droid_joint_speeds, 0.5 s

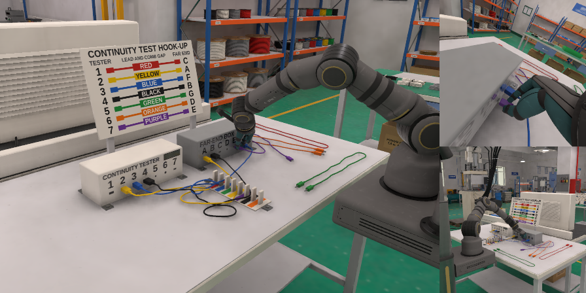R joints -39 52 -30 82 154 -46 -47, 599 45 40, 38 2 -93, 4 -100 0, 1, tips 13 30 104, 13 49 105, 6 38 53. Torso joints 513. Base. Camera -180 994 525, 63 -68 -37, -73 -69 3

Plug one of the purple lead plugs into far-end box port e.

[0.05, 0.10, 0.07, -0.19, -0.04, -0.18, 0.19, 1.00, 0.000, 0.009, -0.005, 0.002, -0.009, -0.007, 0.000, 0.000, 0.000, -0.001, 0.000, 0.000, 0.000]
